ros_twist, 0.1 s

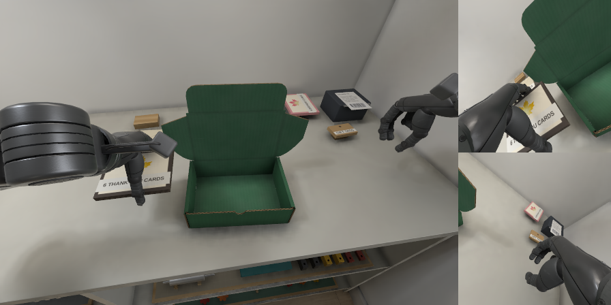R 498 -374 972, -5 0 -100, 99 10 -5, 25, tips 15 27 124, 24 67 125, 6 66 126, -10 40 66, -21 39 60. L 421 170 948, 6 1 -100, -100 -8 -6, 96, tips 15 13 122, 21 -110 121, 5 -109 123, -12 -106 122, -28 -103 103. Base. Head 0 36. Camera 157 -1 1274, 71 0 -71, 0 -100 0

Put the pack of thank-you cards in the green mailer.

right_twist: {linear: {x: 0.000, y: 0.000, z: 0.000}, angular: {x: 0.00, y: 0.00, z: 0.00}}
right_gripper: {position: 0.025}
right_thumb: {thumb_x: 0.000, thumb_y: 0.000, thumb_z: 0.000}
right_index: {index_x: 0.000, index_y: 0.000, index_z: 0.000}
right_middle: {middle_x: 0.000, middle_y: 0.000, middle_z: 0.000}
right_ring: {ring_x: 0.000, ring_y: 0.000, ring_z: 0.000}
right_little: {little_x: 0.000, little_y: 0.000, little_z: 0.000}
left_twist: {linear: {x: 0.013, y: -0.214, z: -0.006}, angular: {x: 0.00, y: -0.18, z: -0.03}}
left_gripper: {position: 0.092}
left_thumb: {thumb_x: 0.000, thumb_y: 0.000, thumb_z: 0.000}
left_index: {index_x: 0.000, index_y: 0.000, index_z: 0.000}
left_middle: {middle_x: 0.000, middle_y: 0.000, middle_z: 0.000}
left_ring: {ring_x: 0.000, ring_y: 0.000, ring_z: 0.000}
left_little: {little_x: 0.000, little_y: 0.000, little_z: 0.000}
cmd_vel: {linear: {x: 0.000, y: 0.000}, angular: {z: 0.00}}
head: {pan: 0.00, tilt: 0.00}
